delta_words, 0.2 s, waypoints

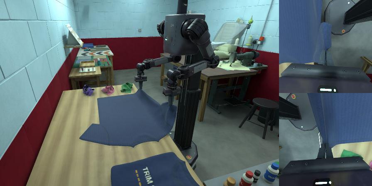R 11 594 1393, 0 100 -1, -96 0 -28, 4. L 216 522 949, 0 100 1, 96 0 28, 3. Base. Camera 1463, 0 42 91, 100 0 0

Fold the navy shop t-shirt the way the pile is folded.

R left 8 up 7 near 2 tipaway 1 tipright 1 close 4 L left 22 up 20 near 5 tipright 1 close 3 B500500500
